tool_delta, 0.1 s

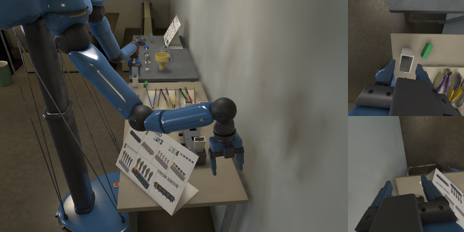R 203 616 570, 19 98 -10, -98 18 -12, 79. L -276 871 1775, 0 100 0, 100 0 -7, 57. Base. Camera 992, 2 58 81, 100 -4 0

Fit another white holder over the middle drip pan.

R500500500 L500500516499500499500 B500500500
